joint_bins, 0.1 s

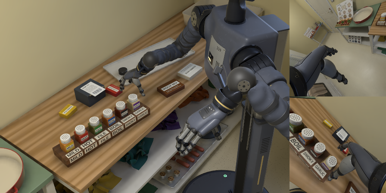R joints 6 40 -25 133 3 -109 78, 407 -288 141, 0 0 -100, 71 -71 0, 96, tips 15 -12 123, 23 106 124, 7 106 125, -10 40 66, -22 39 59. L joints -21 80 65 121 89 -98 22, 373 440 463, 0 0 -100, -100 0 0, 96, tips 15 12 123, 21 -106 124, 4 -106 125, -13 -107 122, -28 -104 102. Torso joints 807. Base. Camera 692 1162 1238, -18 -77 -61, -96 28 -6

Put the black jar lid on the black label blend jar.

128 128 129 128 128 128 128 255 128 132 128 128 123 129 128 125 128 128 128 128 128 128 128 128 128 128 128 128 128 128 255 128 128 128 128 128 128 128 128 128 128 128 128 128 128 128 128 128 128 128
